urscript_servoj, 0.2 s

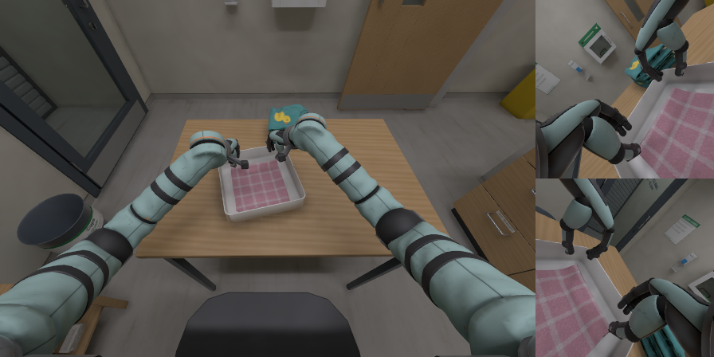R joints 49 16 -29 82 54 -77 32, 588 -21 918, 9 10 -99, 83 54 13, 22, tips 13 22 104, 18 57 106, 4 57 105. L joints 40 25 -32 101 42 -94 71, 556 106 917, 13 -5 -99, -99 8 -14, 23, tips 13 -22 104, 18 -57 105, 3 -57 105. Torso joints 281. Base. Head 0 48. Camera 117 0 1400, 60 0 -80, 0 -100 0
servoj([0.8522, 0.2880, -0.5125, 1.4361, 0.9369, -1.3442, 0.5519]) # right
rq_move(184) # right
set_thumb([0.013, 0.022, 0.104]) # right
set_index([0.018, 0.057, 0.106]) # right
set_middle([0.004, 0.057, 0.105]) # right
servoj([0.7011, 0.4434, -0.5569, 1.7671, 0.7318, -1.6329, 1.2330]) # left
rq_move(184) # left
set_thumb([0.013, -0.022, 0.104]) # left
set_index([0.018, -0.057, 0.105]) # left
set_middle([0.003, -0.057, 0.105]) # left
set_torso([0.281])
set_base([0.000, 0.000, 0.0000])
set_head([0.0014, 0.8362])

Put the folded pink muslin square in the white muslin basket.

servoj([0.8452, 0.2971, -0.5086, 1.4820, 0.9339, -1.3683, 0.5749]) # right
set_middle([0.003, 0.058, 0.105]) # right
servoj([0.7013, 0.4426, -0.5488, 1.7978, 0.7359, -1.6641, 1.2453]) # left
set_thumb([0.013, -0.021, 0.104]) # left
